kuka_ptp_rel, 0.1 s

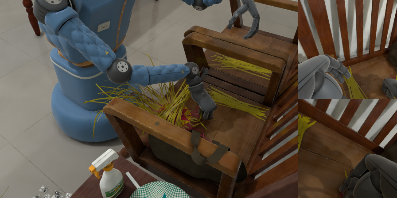R joints 82 -3 -83 58 17 -73 88, 720 29 15, 2 1 -100, 96 -27 2, 0, tips 23 44 81, 23 46 123, 6 44 75, -13 40 66. L joints 75 35 -15 99 62 -101 47, 691 252 320, -20 -52 -83, -96 -6 26, 60, tips 17 -9 124, 27 -85 125, 6 -85 125, -16 -85 121. Torso joints 27. Camera 991 -699 859, -45 55 -71, 78 63 0

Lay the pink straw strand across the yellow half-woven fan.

L: GRIP(59.7)
